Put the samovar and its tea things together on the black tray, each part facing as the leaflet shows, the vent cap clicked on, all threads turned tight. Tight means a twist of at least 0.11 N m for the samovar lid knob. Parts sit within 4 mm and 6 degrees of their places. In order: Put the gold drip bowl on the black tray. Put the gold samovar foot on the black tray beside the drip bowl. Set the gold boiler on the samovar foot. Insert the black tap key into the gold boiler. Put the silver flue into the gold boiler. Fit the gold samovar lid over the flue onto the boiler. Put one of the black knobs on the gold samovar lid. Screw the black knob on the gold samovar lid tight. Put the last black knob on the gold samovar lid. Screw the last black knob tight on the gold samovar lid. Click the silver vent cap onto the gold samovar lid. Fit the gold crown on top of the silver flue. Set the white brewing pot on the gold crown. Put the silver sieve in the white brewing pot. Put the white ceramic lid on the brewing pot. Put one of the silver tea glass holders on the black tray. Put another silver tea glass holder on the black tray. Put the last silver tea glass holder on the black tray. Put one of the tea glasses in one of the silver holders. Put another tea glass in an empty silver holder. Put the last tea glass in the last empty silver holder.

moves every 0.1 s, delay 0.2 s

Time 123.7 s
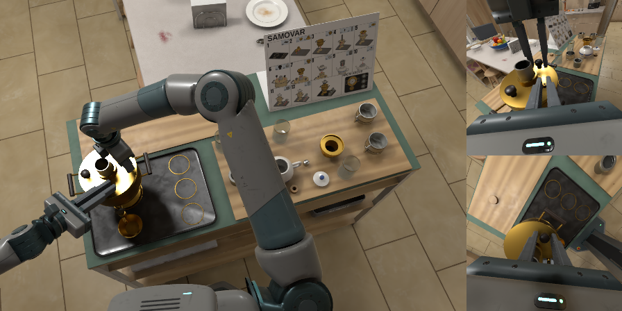C566 R422769365500600500581500441034e500668359 L414769349556543571579500438012e316722245

R501499499500428500500
R501499500500428500500
R501500500499428500500
R501500500499428500500
R502500499500428500500e504518507
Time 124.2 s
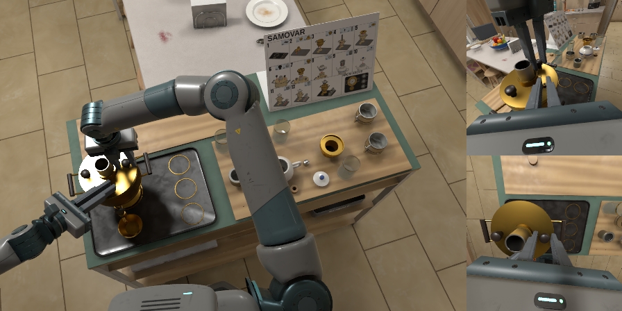C566 R422769365501600500593499536034e503675363 L414769349556543571579500438012e315722245

R501499499500428500500
R501499499500428500500
R501499499500428500500
R501500500499427500500e503516505
R501499499499427500500
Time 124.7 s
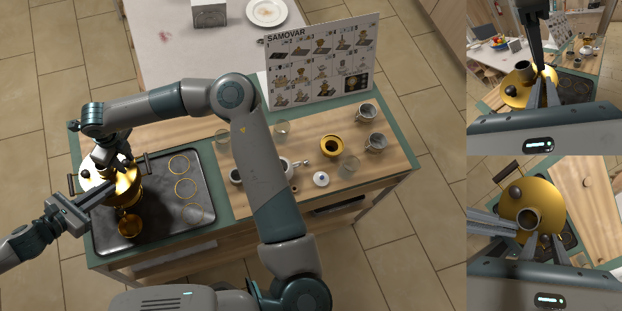C566 R422769365501600500520499598034e505682365 L414769349556543571579500438012e315722245

R501499500500428500500
R501499499500428500500
R502499500500428500500
R502500499500428500500e500510502
R502500500500428500500
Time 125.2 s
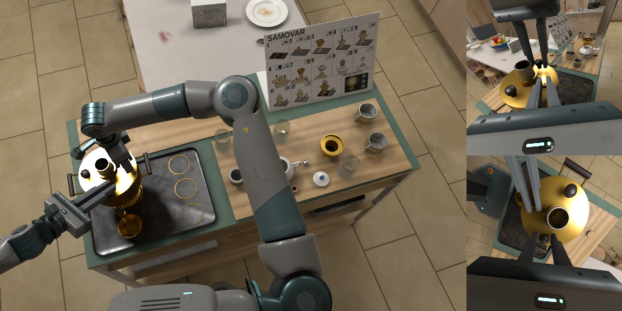C566 R422769365500600500428500569034e506687367 L414769349556543571579500438012e315722245

R501499499500427500500
R501499499500427500500
R501499499500428500500
R501499499500428500500
R501499500500428499500
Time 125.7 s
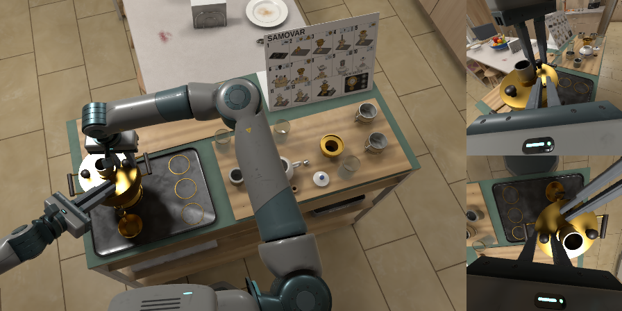C566 R422769365500600500403500475034e507691368 L414769349556543571579500438012e315722245

R501500499500440499500
R501499499500461500500
R501499499500481500500
hold
R502499500500498500484
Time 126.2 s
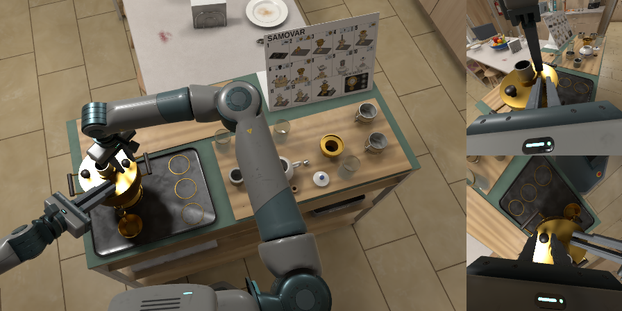C566 R422769365500600500444500417034e507694368 L414769349556543571579500438012e315722245

R501499500500500500500
hold
R501499499
R501500499500512500500e498497499
R501500499500534500493
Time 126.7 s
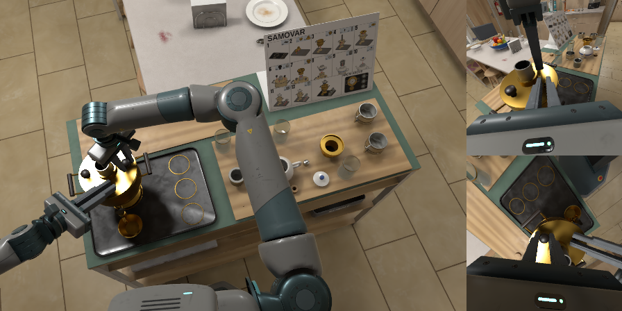C566 R422769366500600500445500416024e507694368 L414769349556543571579500438012e315722245

R501500499500554500504
R501500499500566500500
R501500499500570500500
R501500499500572500500e498492498
R501500499501572500500
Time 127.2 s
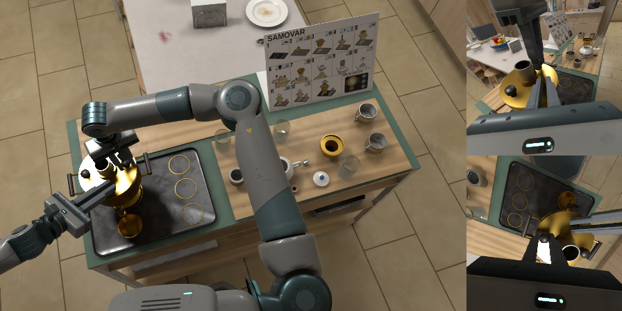C566 R422769366500600500405500468024e507692368 L414769349556543571579500438012e315722245

R501500499501572500500
R501500499501572500500
R501500499500572500500e497490497
R501500499500573501500
R501500499500573501500
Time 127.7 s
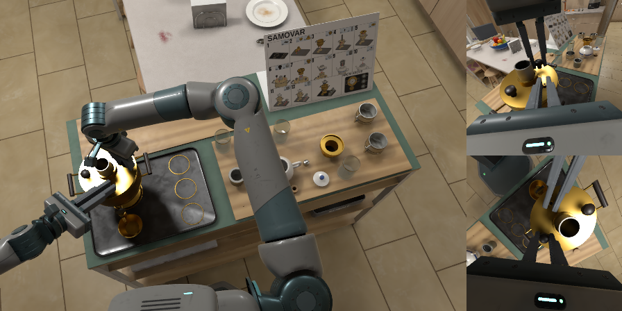C566 R422769366501600501422500563024e506688367 L414769349556543571579500438012e315722245

R501500499500573501500
R501500499500572500500
R501500499500572500500e495487495
R500500499501572500500
R500500499501572500500
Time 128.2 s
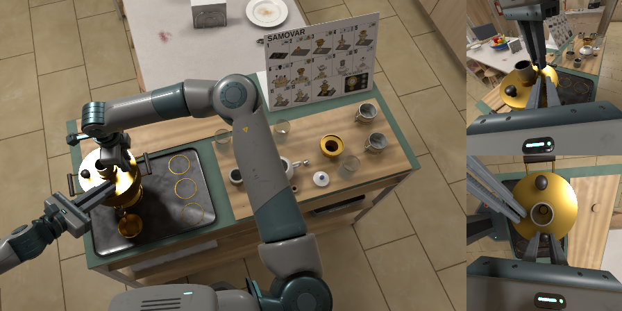C566 R422769365501600500511500599024e505683366 L414769349556543571579500438012e315722245

R500500499501572500500
R501500500501573500500
R501500500501573500500
R501500500501573500500e492483492
R501500500501572500500
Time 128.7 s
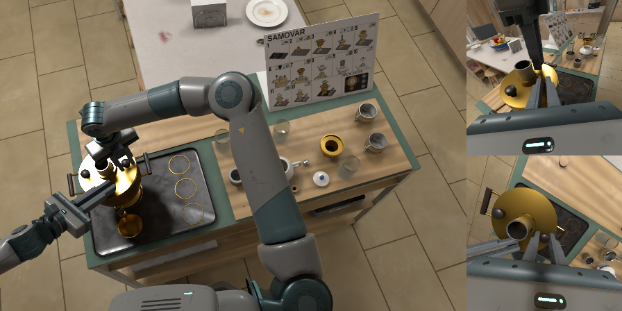C566 R422769365500600500590500543024e504677363 L414769349556543571579500438012e315722245

R501500500500572500500
R501500500500572500500
R501500500500572500500
R501500500500572500500
R501500500500561500500
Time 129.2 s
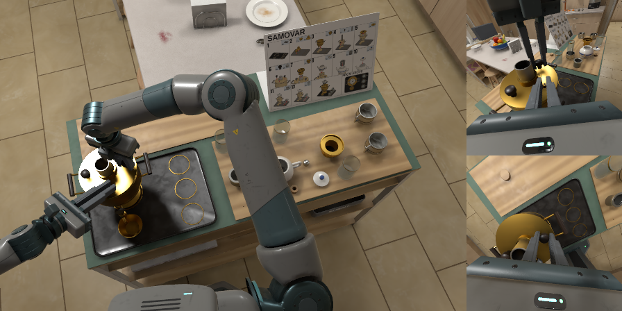C566 R422769365500600500590500456024e502671360 L414769349556543571579500438012e316722245

R501500500500539499500
R501499499500519499500
hold
hold
hold
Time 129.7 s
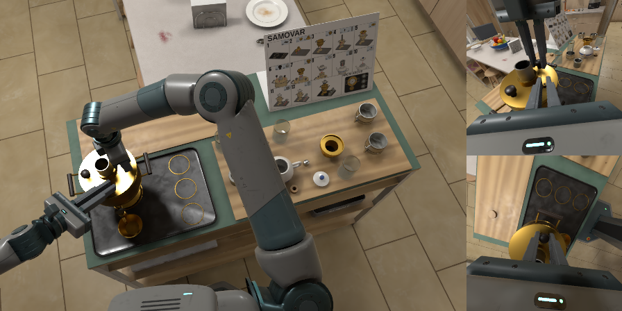C566 R422769365500600500545500411024e499665357 L414769349556543571579500438012e316722245

R501499499500500500510
hold
hold
hold
R502500500500496500500
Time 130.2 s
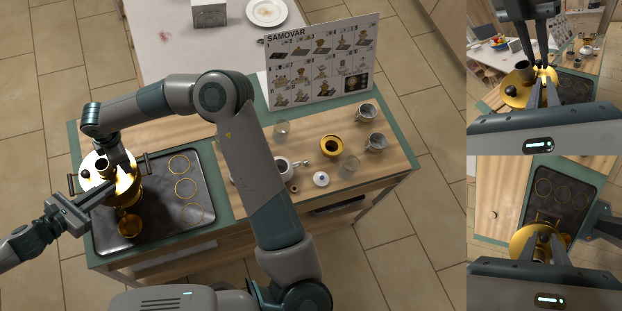C566 R422769365500600500545500411034e498665357 L414769349556543571579500438012e316722245

R502500500500477500500
R502500500500456500500e505513507
R501499499500439500500
R501499499500431500500
R501499499500429500500
R501500500500428500500
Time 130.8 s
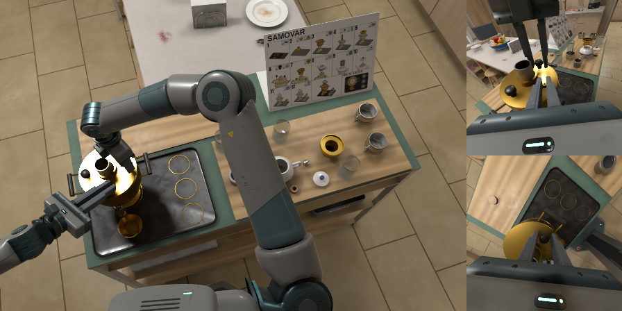C566 R422770365501600500581500441034e500669359 L414769349556543571579500438012e315722245

R502499500500428500500
R501499500499428500500
R501499499499428500500e504518507
R501500499499428500500
R502500500500428501500
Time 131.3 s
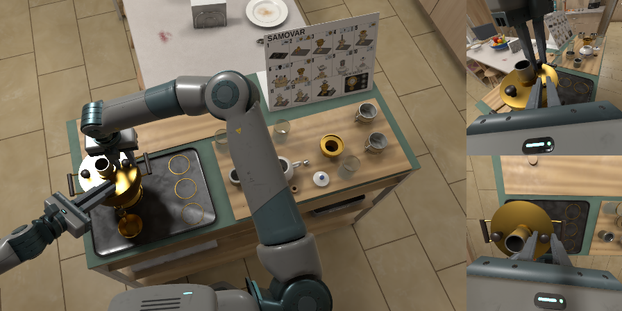C566 R422769365501600500593499536034e503677363 L414769349556543571579500438012e315722245

R501499499500428501500
R502499500500427500500
R501499499500427500500
R501499499500428500500e499512503
R501500499500428500500
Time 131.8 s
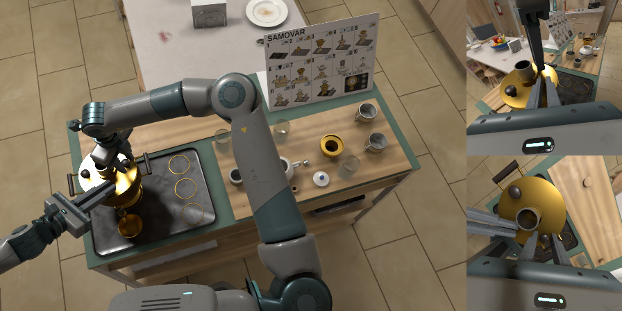C566 R422770366500600500519500598034e505683366 L414769349556543571579500438012e315722245

R501499499500428500500
R502499500500428500500
R501499500500428500500
R502500500500428500500
R501499499500427500500
